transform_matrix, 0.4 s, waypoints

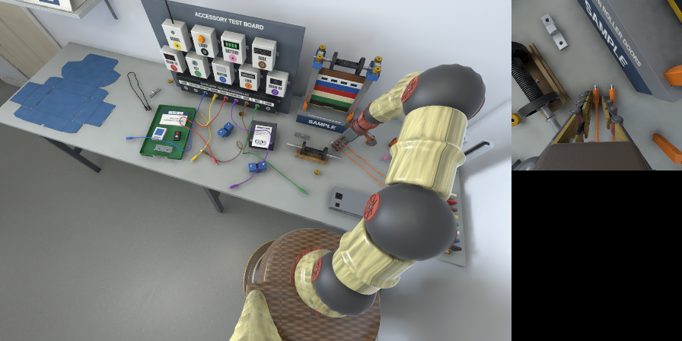R 615 -171 24, 13 14 -98, 70 -72 -1, 22. Base. Camera 38 192 910, 43 2 -90, 5 -100 0
matrix: 0.706 0.696 0.135 0.615 0.682 -0.718 0.139 -0.171 0.193 -0.006 -0.981 0.024; gripper: 0.022
base: 0.000 0.000 0.000

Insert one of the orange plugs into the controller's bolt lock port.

matrix: 0.705 0.696 0.138 0.615 0.682 -0.718 0.139 -0.170 0.196 -0.004 -0.981 0.020; gripper: 0.000
